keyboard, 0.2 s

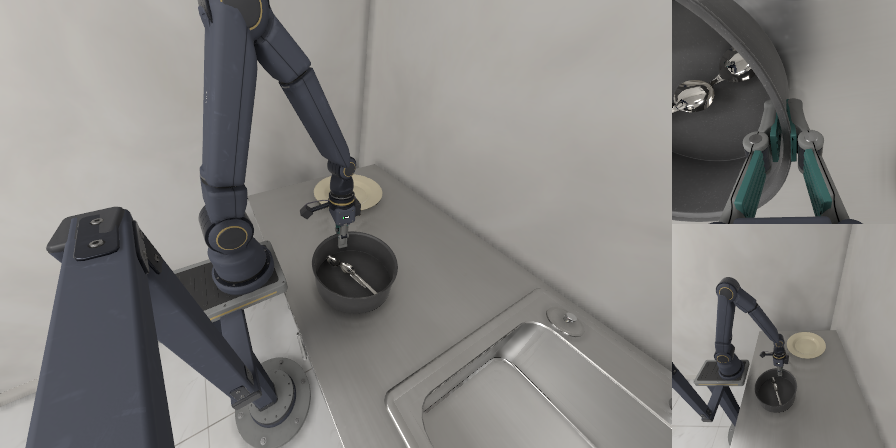R 16 457 452, 1 100 -6, -30 6 95, 5. Camera 505, 0 65 76, 100 0 0

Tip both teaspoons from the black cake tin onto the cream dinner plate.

> r12 x5
